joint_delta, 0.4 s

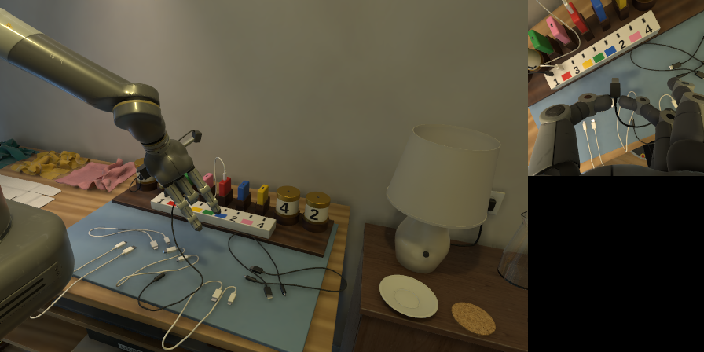R joints -66 65 -70 134 -54 -54 -124, 545 11 199, 41 -7 -91, -48 -87 -15, 9, tips 0 -18 158, 30 94 176, 0 14 162, -30 103 174. Torso joints 975. Base. Camera -74 -423 627, 84 30 -45, 35 -93 4

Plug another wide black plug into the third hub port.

R575444519384339478771491t500509494i500500500m500485492r500505497 B500500500
